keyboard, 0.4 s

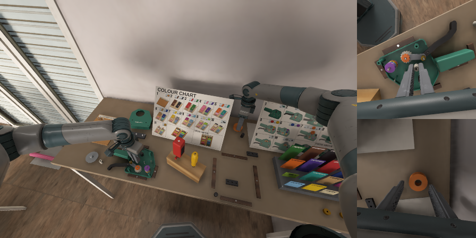R 381 712 573, 8 100 -4, 47 0 88, 66. L -219 713 343, 0 100 0, -89 1 47, 13. Base. Camera 762, 0 76 65, 100 0 0

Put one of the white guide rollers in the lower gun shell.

L> f11 x13
